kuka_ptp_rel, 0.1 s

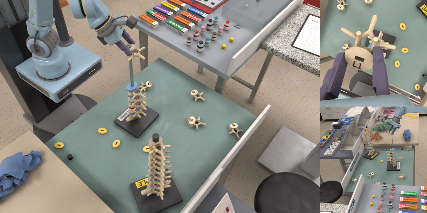R joints -26 14 -45 86 19 72 103, 594 -15 390, 51 28 -81, 48 -88 0, 39. Torso joints 385. Base. Camera 1070 -514 967, -35 51 -78, 81 59 2

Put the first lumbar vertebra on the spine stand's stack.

PTP_REL {A1 0.10, A2 0.13, A3 0.06, A4 0.28, A5 0.34, A6 -0.33, A7 -0.19}
GRIP(0.0)
